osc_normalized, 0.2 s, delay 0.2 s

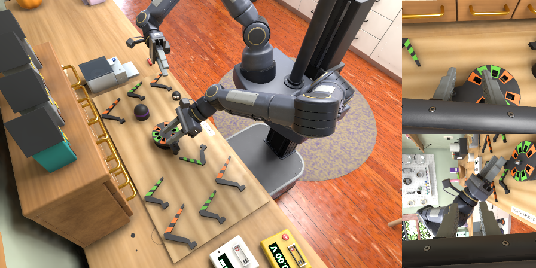R 508 -162 224, 19 96 -23, 6 -24 -97, 30. L 599 8 95, 78 -19 -59, -22 -97 1, 38. Base. Camera 769 497 821, -31 -49 -82, -85 53 0

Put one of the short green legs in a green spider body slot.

[0.000, 0.000, 0.000, 0.000, 0.000, 0.000, 0.45, 0.128, 0.136, -0.023, -0.003, 0.029, 0.220, 0.30, 0.000, 0.000, 0.000]
